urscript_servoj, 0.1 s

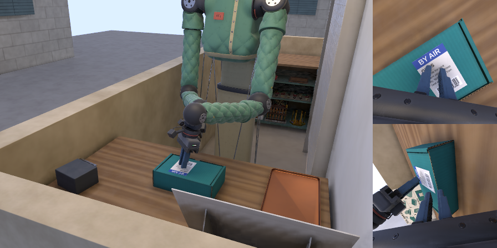R joints 8 -1 -35 96 -17 -48 119, 756 140 111, 81 27 -52, -53 -7 -85, 12. L joints 30 7 -14 76 19 -92 -25, 900 180 101, 17 -13 -98, -62 -78 0, 16. Torso joints 943. Base. Camera 1795 709 709, -80 -46 -39, -51 86 2
servoj([0.1468, -0.0235, -0.6192, 1.6772, -0.2908, -0.8362, 2.0826]) # right
rq_move(227) # right
servoj([0.5276, 0.1277, -0.2498, 1.3288, 0.3324, -1.6142, -0.4401]) # left
rq_move(218) # left
set_torso([0.943])
set_base([0.000, 0.000, 0.0000])

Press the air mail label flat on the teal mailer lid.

servoj([0.1120, 0.0437, -0.6077, 1.7775, -0.2405, -0.8694, 2.0625]) # right
rq_move(134) # right
servoj([0.4976, 0.1296, -0.2514, 1.3532, 0.3300, -1.6101, -0.4351]) # left
set_base([0.000, 0.000, -0.0001])
